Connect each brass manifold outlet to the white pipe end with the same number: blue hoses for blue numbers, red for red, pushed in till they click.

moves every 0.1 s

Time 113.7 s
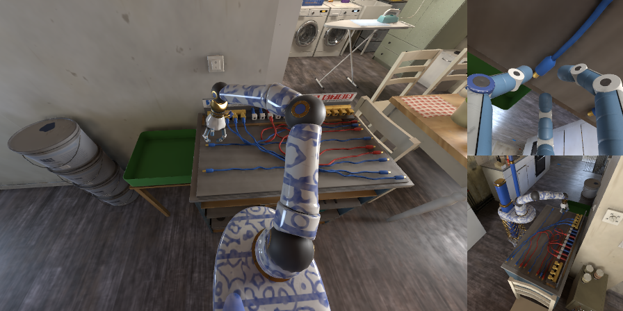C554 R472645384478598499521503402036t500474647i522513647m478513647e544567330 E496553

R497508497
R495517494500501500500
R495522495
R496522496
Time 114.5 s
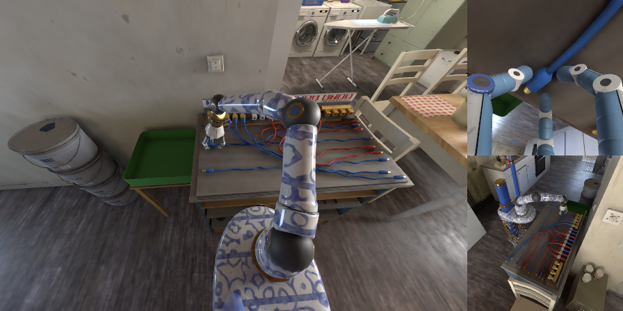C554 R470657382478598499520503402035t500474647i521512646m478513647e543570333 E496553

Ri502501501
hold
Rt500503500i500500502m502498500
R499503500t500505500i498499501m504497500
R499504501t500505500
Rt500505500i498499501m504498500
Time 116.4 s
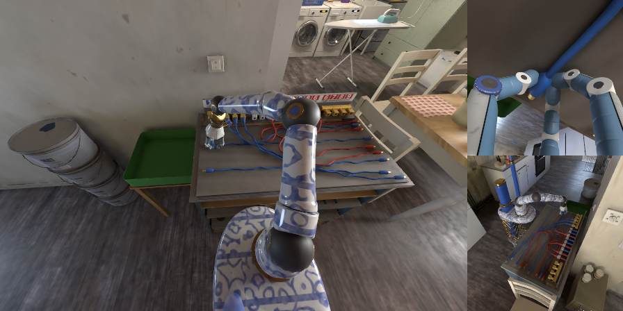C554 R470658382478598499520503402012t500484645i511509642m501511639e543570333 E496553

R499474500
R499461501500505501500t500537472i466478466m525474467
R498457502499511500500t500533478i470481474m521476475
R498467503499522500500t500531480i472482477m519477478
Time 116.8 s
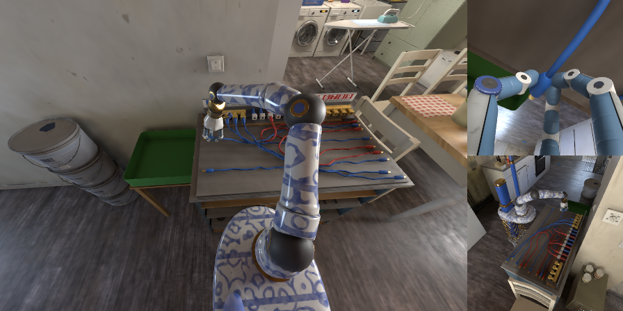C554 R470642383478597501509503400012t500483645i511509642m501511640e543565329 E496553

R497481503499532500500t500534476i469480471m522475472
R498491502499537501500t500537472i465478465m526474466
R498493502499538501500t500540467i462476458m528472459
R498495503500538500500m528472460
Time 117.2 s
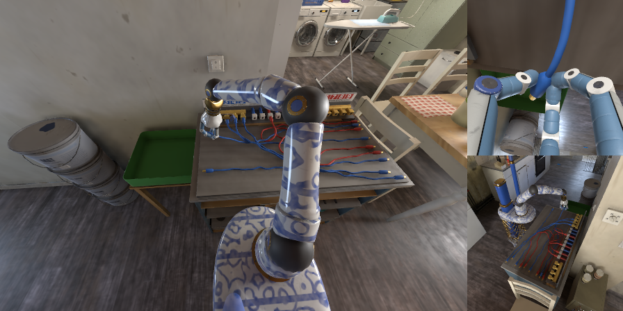C554 R469638384480597511458502409012t500483645i512508642m502510639e538557323 E496553

R497496503500539500500i462477459
R497497504500539500500
R497497504499539501500
R497498505500538501500
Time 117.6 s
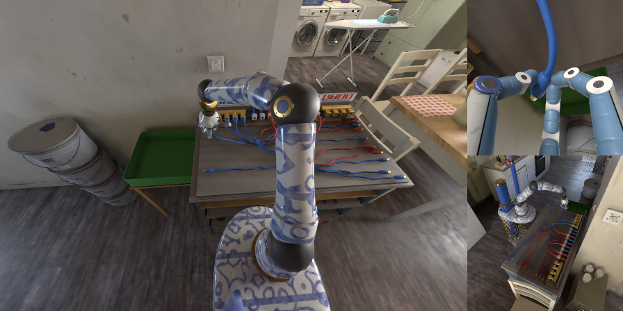C554 R468637386488597519416501446012t500483645i513508642m503510639e530552318 E496553

R497500506500538501500
R497504512500535500500
R496510519500530500500e481515514
R495521532500518500500
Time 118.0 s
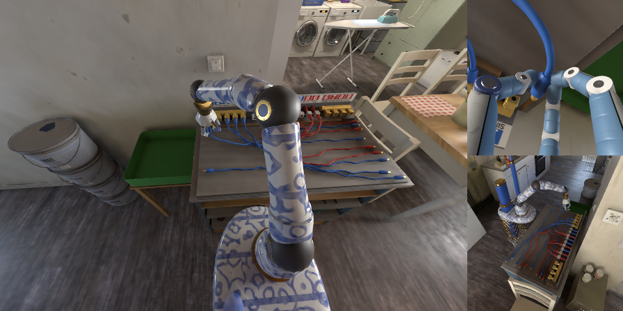C554 R467640393498597522401501489012t500483645i513507642m504510639e521555319 E496553

R496531543
R497529542i460479458
R498520533
R499509518
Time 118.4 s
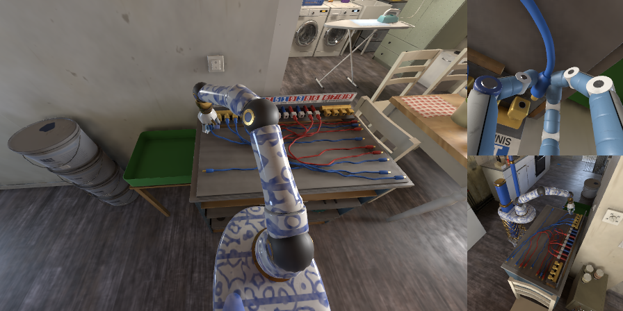C554 R466651408498598522400500491012t500483645i513507642m504510639e516570331 E496553

R499503507501500500500
hold
R500499500
Ri460480459
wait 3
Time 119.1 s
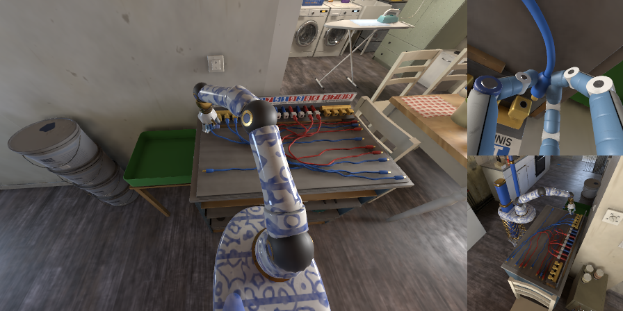C554 R466651409499597523400501491012t500484645i513507642m504510639e515571332 E496553

hold
R499499504499506500500t501540468i459481458
R499498509498511500500
R499499512498513500500
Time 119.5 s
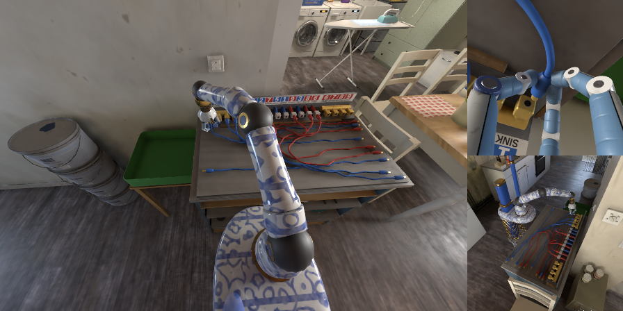C554 R466650411501598521400501501012t500484645i513508642m504510639e513574333 E496553

R499499512499511500500
R499499512500507500500
R498499512
R498500512500501500500
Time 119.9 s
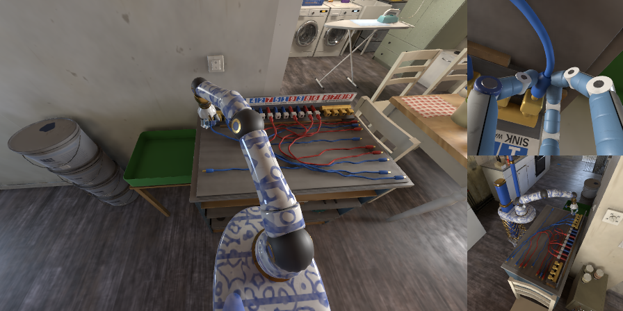C554 R465650415502598520400501509012t500484645i513508642m504510639e509581335 E496553

R499500511500502500500
R498499511501504500500
R498500511501505500500
R498499514501505500500
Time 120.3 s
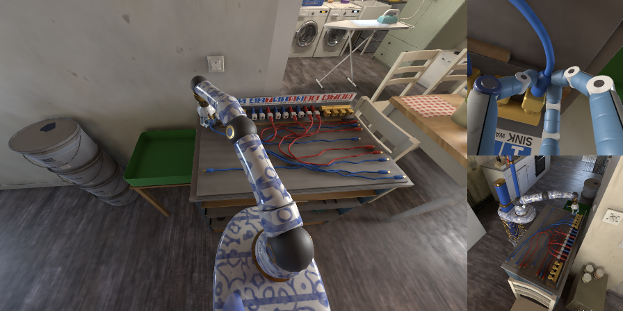C554 R465650419504598519401501515013t500483645i514507642m505510638e504589338 E496553

R498500514501505500500t500541467i460478459m524473462
hold
hold
Rm520477466
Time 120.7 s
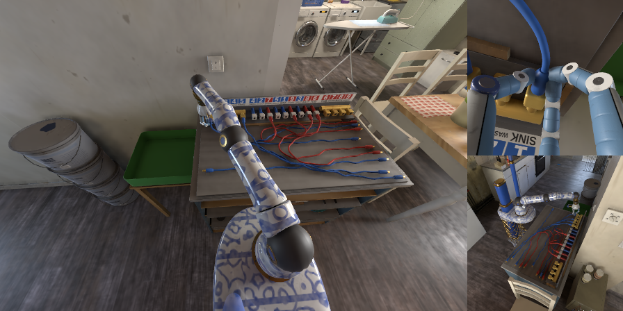C554 R464650421505598518402501519016t500480646i517502642m509506636e498599338 E496553

hold
Rt500536477i465485472m518484476
R500500504501499500500t500513494i486494493m506493493
R500500500500500500500t500499500i499500500m499500500
R501501499t500499500i500501500m499501500
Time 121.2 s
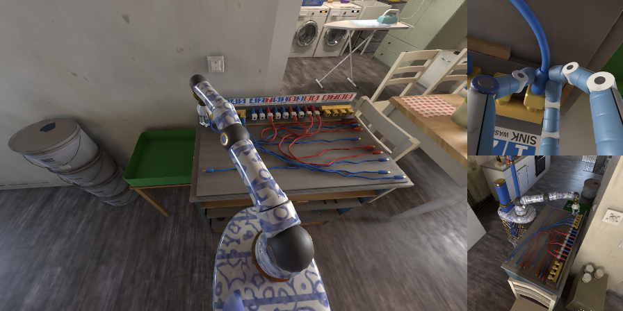C554 R464650420505598518402501520017t500479646i518503643m508506636e500596338 E496553

Rt500499500m498501501
Rm499500500
R500500500
R500498499t500499499i500500499m499501500
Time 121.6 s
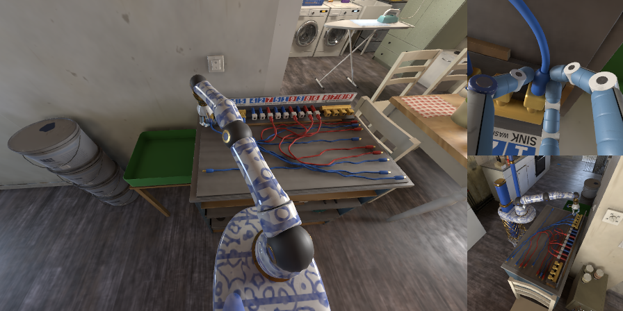C554 R465650420505598518402501520019t500477647i519504643m506508637e501594337 E496553

R501487494
R502476486t500499499
R503471472i499501501m494501503
R505474459t500500501i500504503m482504507
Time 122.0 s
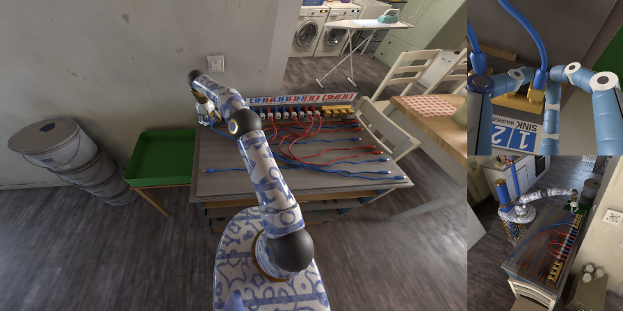C554 R465641412505598519402501519019t500476646i519505643m503509638e506580334 E496553

R506478448t500498501i502507503m477505508
R507483440i503506503m480504506
R507490446499491500500i503505501m487502503
R506495461499476500500i502503501m493501502
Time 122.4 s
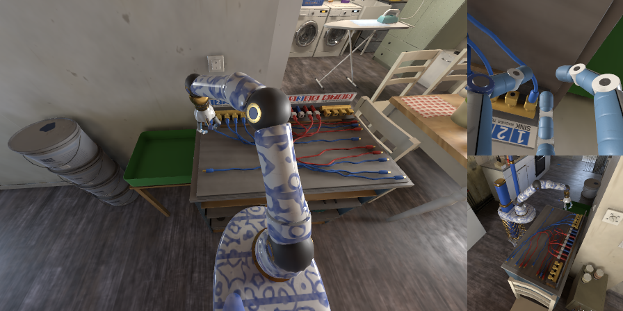C554 R468635390503598520401501511033t500474647i522512646m481512645e517556320 E496553

R504499473499466499500e525483487
R503500477499462499500m498500501e525488491
R504500477500461499500
R504501477500462500500m499500500
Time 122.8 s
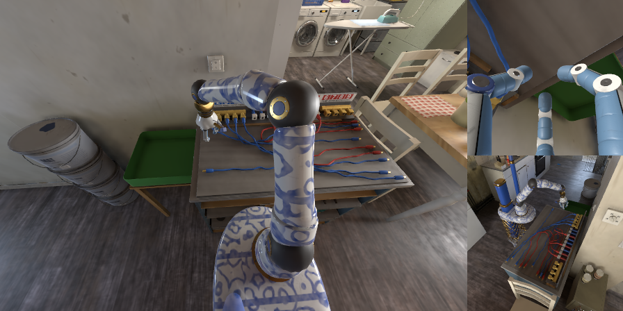C554 R469635380493598520409503458035t500474647i522513646m478513647e527549314 E496553

R504502476500462500500
R504502476500462500500
R504501476500462500500
R503501476500462500500
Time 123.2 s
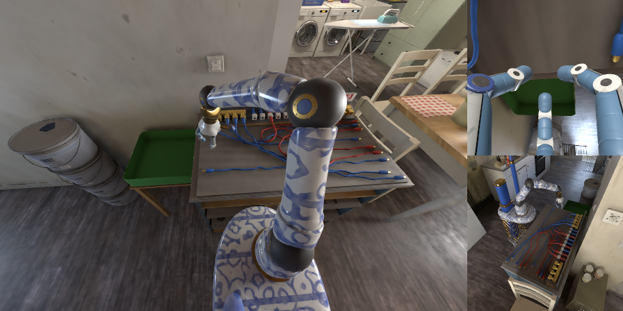C554 R470636370484598514445503417035t500474647i522513646m478513647e536546310 E496553

R503502477500462500500
R503503479500462500500
R503503482500462501500
R503504484500462501500
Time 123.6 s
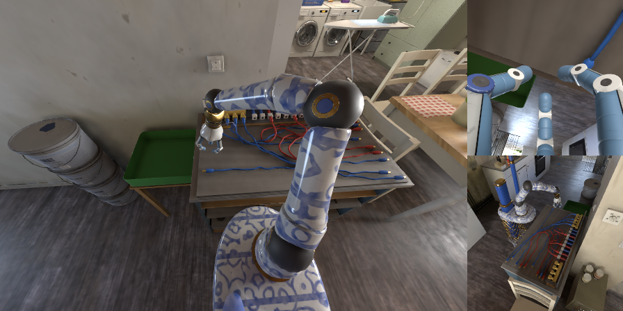C554 R471637361478597504496504400035t500474647i522513646m478513647e544547311 E496553

R504508476499469500500
R504515464499481500500e514501497
R505518460500491500500
R504518467
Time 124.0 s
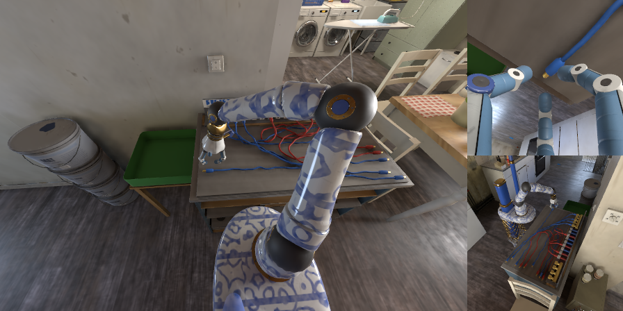C554 R473643347478597499521504402035t500474647i522513646m478513647e550548310 E496553

R503513479
R501506491
hold
hold
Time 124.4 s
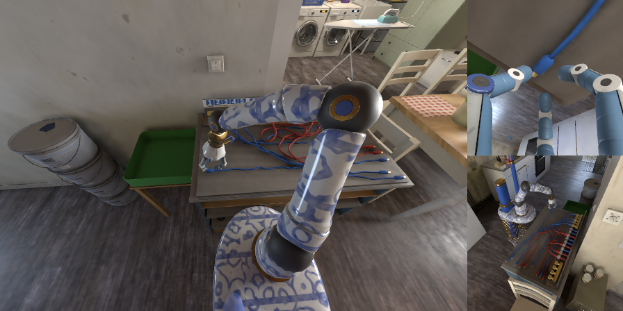C554 R473646343478597499521504402035t500474647i522513646m478513647e550547308 E496553

R497508499
R494517497
R494523497
R496522498
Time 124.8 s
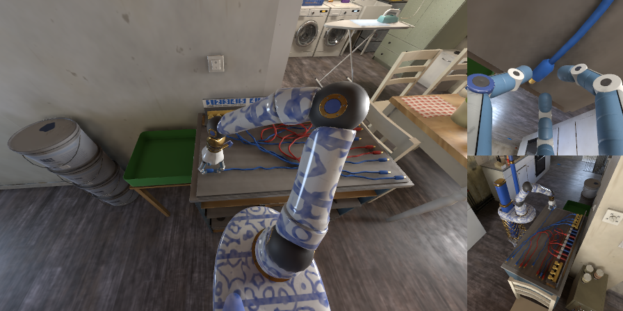C554 R472653343478598498521503402035t500474647i522513646m478513647e547548311 E496553

R498518499500499500500
R499513500
R500507500
hold
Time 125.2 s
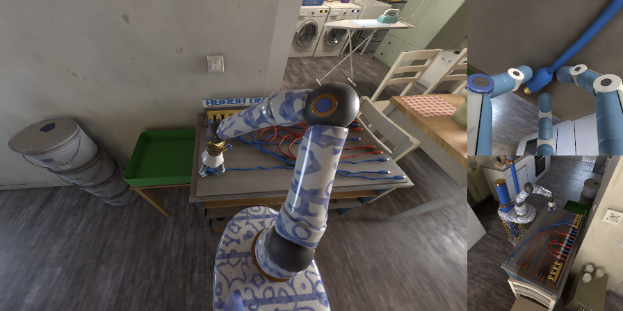C554 R471657342478598498522503402034t500474647i521512645m478513647e546550314 E496553

Ri502501502
hold
Rt500503500i501500502m502499500
R499503501t500505500i499499502m504498500
Rt500505500i498499501
R499504501t500505500m504498500
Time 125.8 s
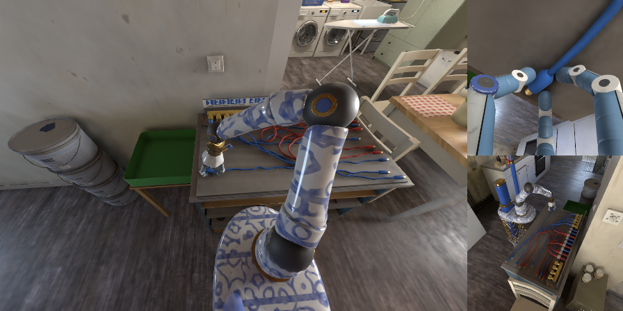C554 R471657343479598498522503402028t500479647i519512645m481511647e545550314 E496553

Rt500505500i498498501m504497500
R498505501t500505500m504497500
Rt500499500m500499500
Rt500499500
R497505501m500500499
R497505501
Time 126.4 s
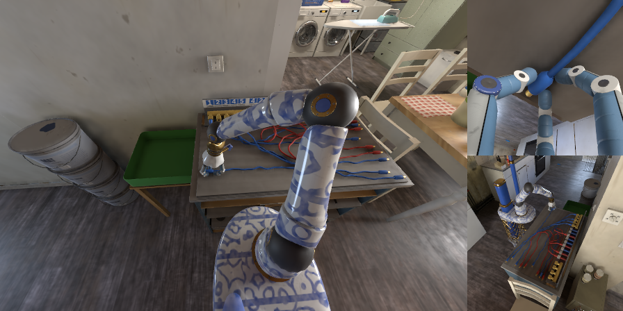C554 R471657343479598498522503402025t500480647i518511645m482510647e545550315 E496553

Rt500510496i493495498m511493495
R497505501t500527485i473484483m531482478
R497505501t500539471i459476462m543475456
Rt500541466i459475455m541473450
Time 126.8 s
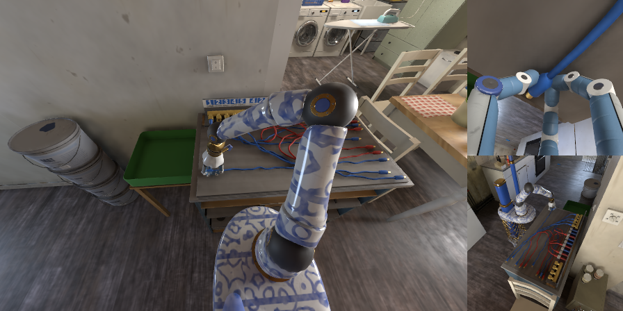C554 R471658343478598498522503402012t500484645i509511642m499511640e545551315 E496553

Ri465474459m531472459
hold
R499492499
R499478500t500540468
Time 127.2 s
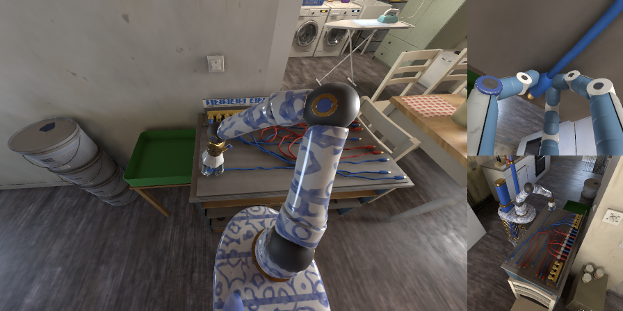C554 R471656342478598498522503402012t500484645i510510642m500511640e546550314 E496553

R501463506500502500500t500538471i466476464m527473465
R504454514499505500500t500534476i470478471m523475472
R504461519499515501500t500536473i467476467m526474467
R504477518499527501500t500540468i464475460m529472460
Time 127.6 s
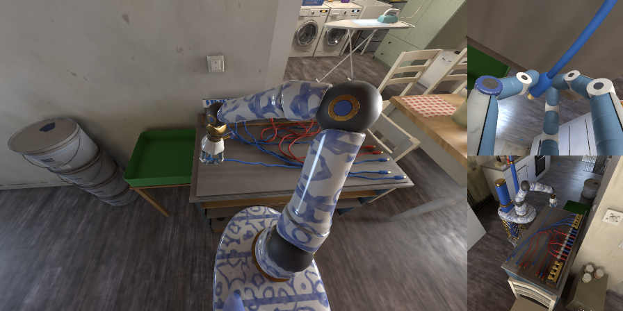C554 R472640348477597501507503400012t500484645i510510642m500511640e548546307 E496553

R504489519500535500500t500540467i464475459
R505492522500537500500
R506493526500538500500
R507494528500538500500
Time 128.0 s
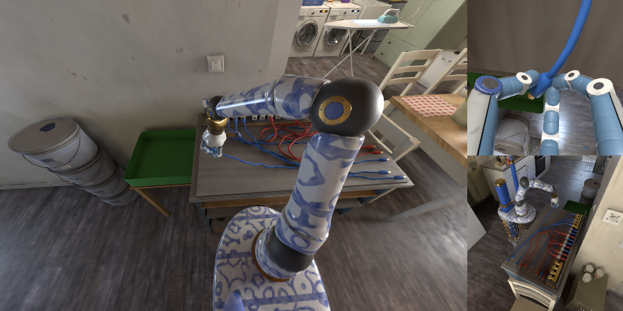C554 R475637358481597512455502411012t500484645i510510642m500511640e542541301 E496553

R506494529501538500500
R505495528501537501500
R505497527500537501500
R504499527500538500500
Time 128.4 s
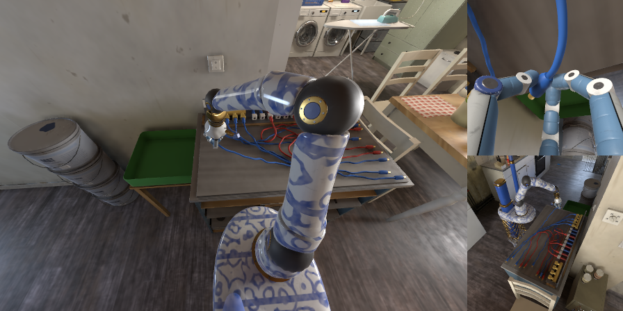C554 R478636370489597520415502447012t500484645i510510642m500511640e536541302 E496553

R503501528500536500500
R503502530501533500500
R503509539501523500500
R501519550
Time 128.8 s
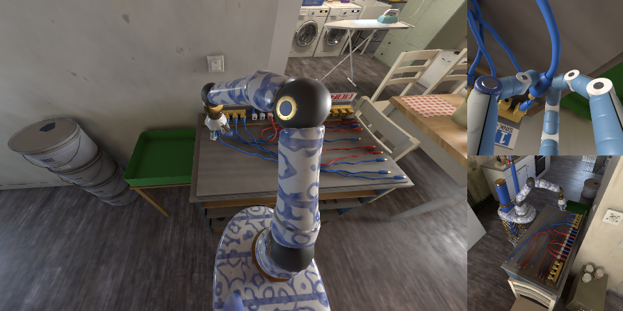C554 R479638385498597523401502484012t500484645i510510642m501511640e529546310 E496553

R499527557
R497530556
R497526546501500500500
R497519535
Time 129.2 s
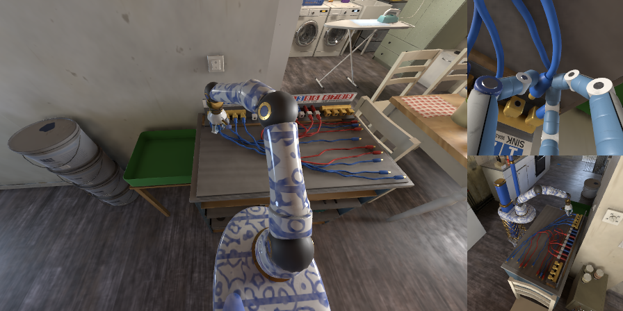C554 R478649406499598522401502485012t500484645i510510642m501511640e525562327 E496553

R498509521
R499503509
R500500502
Rt500540468i463475460
Rt500536474i467477468m525474469
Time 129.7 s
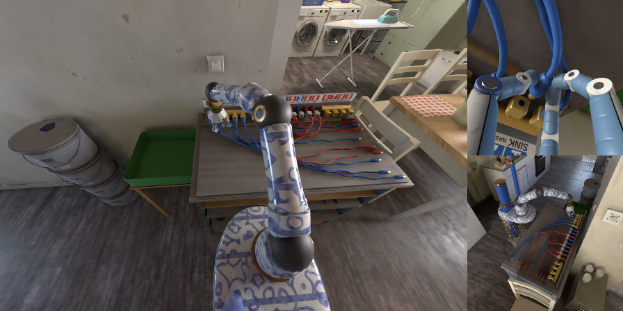C554 R478651410498597523401502484012t500484645i510510642m501511640e523567331 E496553

R499499504501504500500t500532479i472480475m520477476
R499499510501509500500t500531480i472480477m520477478
R498500514500509500500i472480476m520477477
R498499516500506500500
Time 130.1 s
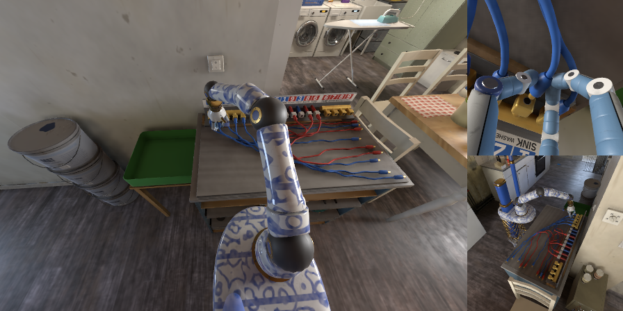C554 R477651413500597524400502493012t500483646i511510642m501511640e521570332 E496553

R498499514
R498500512501502500500t500533478i470480474m521477475
R498500511501503500500t500537474i467478468m524475469
R498499513501504500500t500540469i463476461m527473463
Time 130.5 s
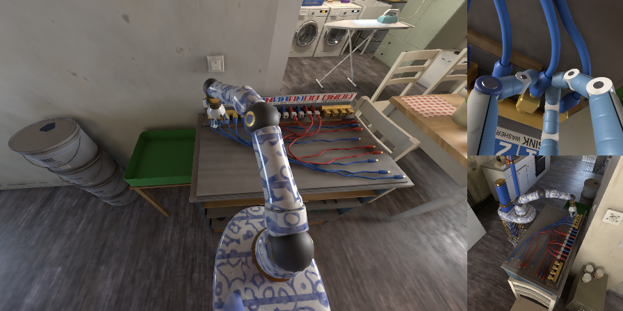C554 R477650418502597524400502497012t500483646i511509642m501510640e518575335 E496553

R497500513500505500500t500542466i462476458m528472459
R497499514501505500500
R497500514501504501500m527473460
Rt500543465m525474461
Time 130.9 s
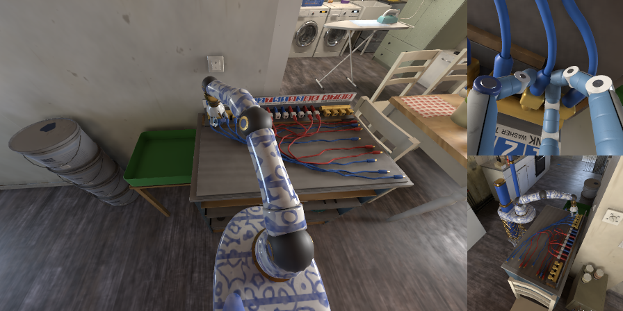C554 R476650421503597522400502505013t500481646i514506642m505508639e514580337 E496553

hold
R499501508502499500500
hold
hold
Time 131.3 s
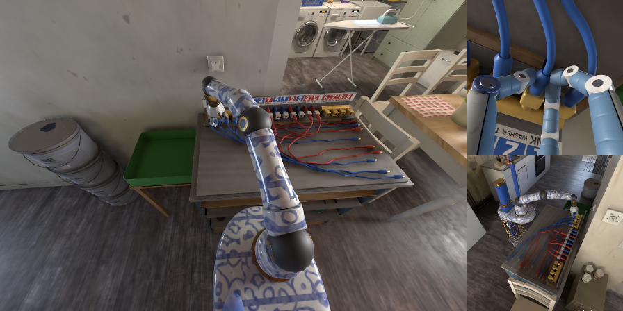C554 R476650421504597523400503505013t500481646i514506642m505508639e514580338 E496553

R500500504501500500500t500541470i462480463m525478465
R500500500500500500500t500521489i479489487m513488487
R500500499t500499500i499499500m500499500
Ri500499500m499500500
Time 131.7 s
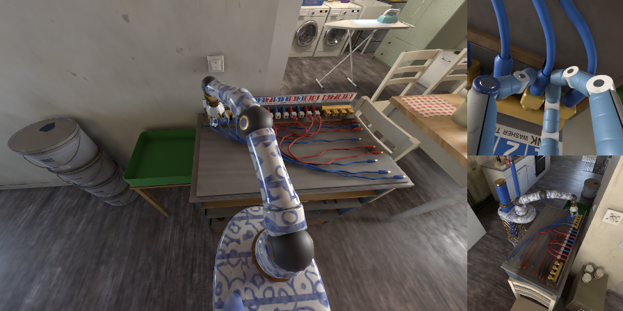C554 R476650420504597522400503506014t500480646i515506643m504508639e514579336 E496553

Rt500498500i501500500m499501500
Rm499501499
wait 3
Rt500500499
R501500499i499499499
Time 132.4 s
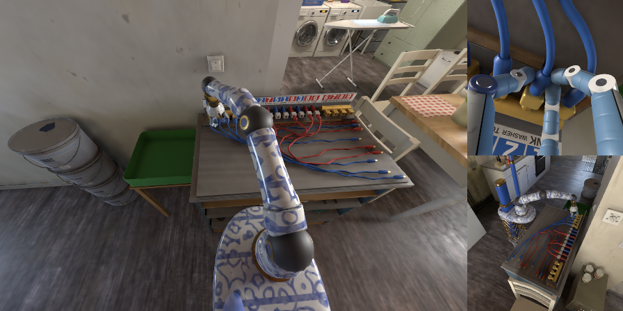C554 R476650420504597523400503506017t500478646i516507643m502510639e515579336 E496553

hold
R500500500
hold
R502494499t500499500i500500499m499500500
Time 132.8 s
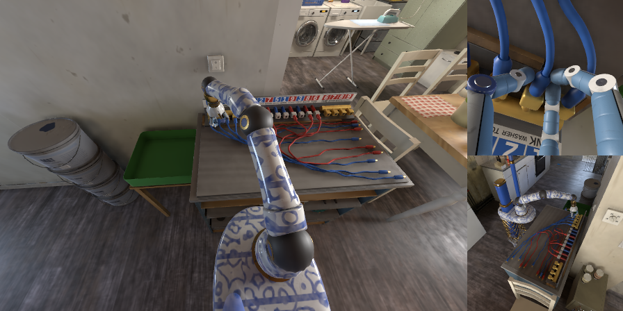C554 R476650420504597522400503506017t500477646i516507643m502510639e515579336 E496553

R507482496
R519473494
R536471492t500501501i501501501m496500502
R551475492t500498501i505504503m484504505
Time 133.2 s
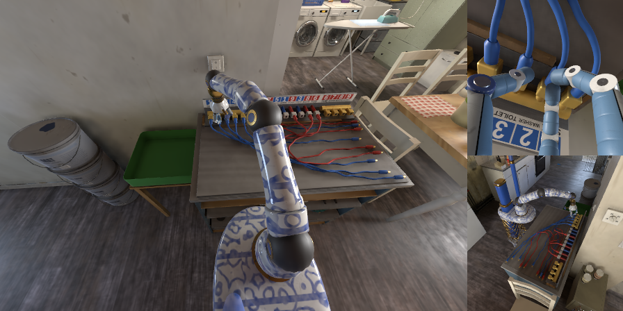C554 R484642418504597523400503505018t500477646i516507642m501510639e521570332 E496553

R558480492i505505503m481503506e540472485
R560484492i504504503m483503505e539477485
R562486493i503503502m489501503e536481484
R562489494499505500500t500499500
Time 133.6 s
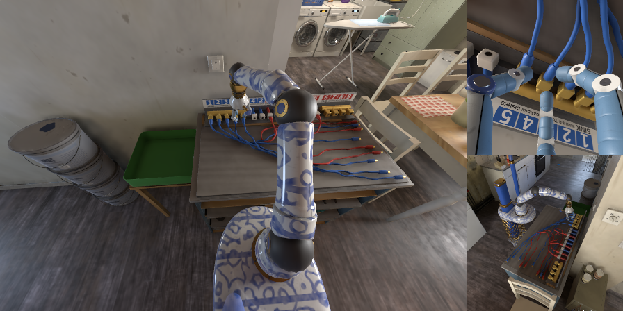C554 R509634414503597523400502505032t500475647i521512646m481513645e537560325 E496553

R562491496500512501500m497500501
R562494498500519501500
R562496500500523501500
R562498501500525501500m499500500
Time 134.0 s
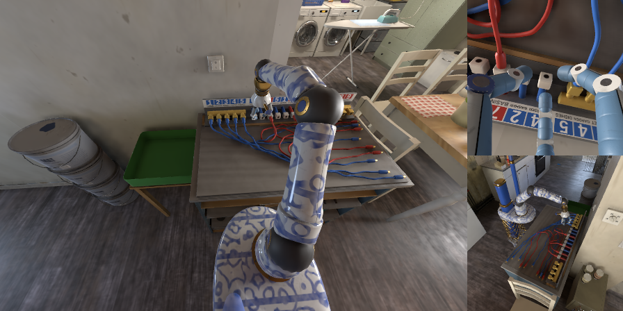C554 R534632413507597522404500529035t500474647i522512646m478513646e546556321 E496553

R563498501501525501500
R563498501501525501500
R562498501501525502500
R562499501501525501500
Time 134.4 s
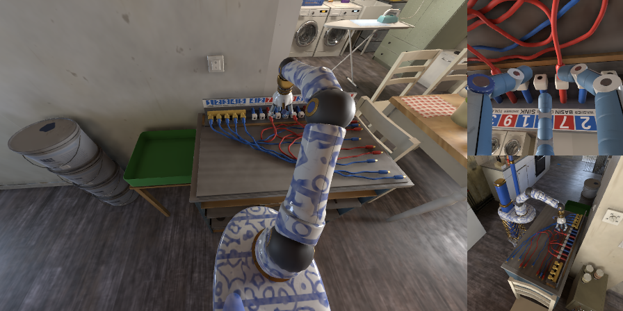C554 R561631414512597520421498561036t500474647i522512646m478513646e553558321 E496553

R563499501501525501500
R562498501502525501500
R562498501502525500500
R562498501502525500500
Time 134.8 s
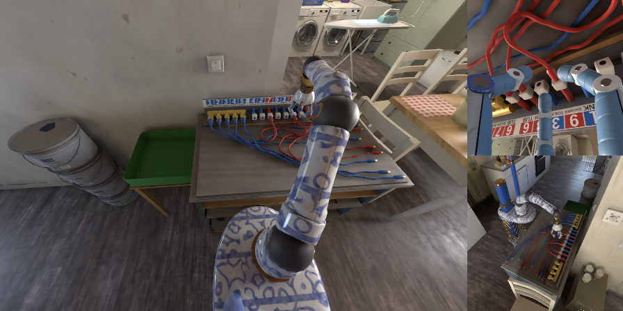C554 R587630414517597516448495585036t500474647i522513646m478513646e560564324 E496553

R560498502502524500500
R552499501502521500500
R540499501501516499500
R524499500501510499500
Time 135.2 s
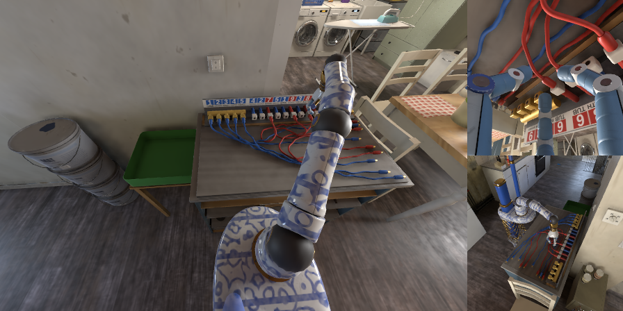C554 R609630414521597512476493597036t500474647i522513646m478513646e566579331 E496553

R510500501
hold
hold
hold
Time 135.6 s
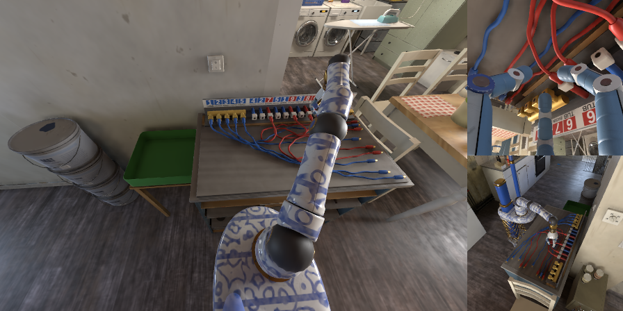C554 R611630414522597512479493597036t500474647i522513646m478513646e567582332 E496553

hold
R500499500
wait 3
B500495500
B500487500
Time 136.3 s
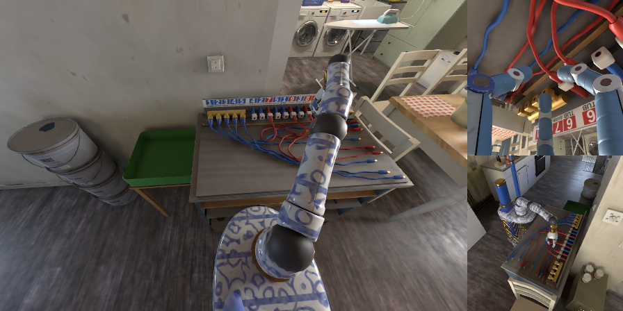C554 R612629414522597512479493597036t500474647i522513646m478513646e567582332 E496553

R501500500 B500476501
B501467501
B501459502
B501453502
